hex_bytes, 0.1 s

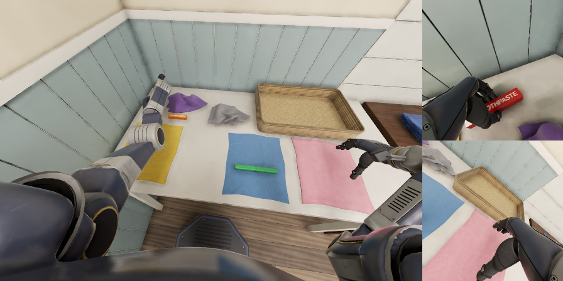R 490 459 231, 0 100 0, 15 0 99, 96, tips 15 -12 123, 21 106 124, 4 106 125, -13 107 122, -28 104 102. L -339 589 650, 1 95 31, 100 0 -2, 26, tips 15 -25 124, 21 -66 125, 4 -65 125, -13 -63 122, -28 -63 109. Base. Head 8 55. Camera 612, 0 82 57, 100 0 0

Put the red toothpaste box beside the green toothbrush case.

800800800800800800000800800800800800800800800800800800800800800800800800800800800800E9E8037DD7E58008327E480080C7F080C8147F8800800800800800800800800
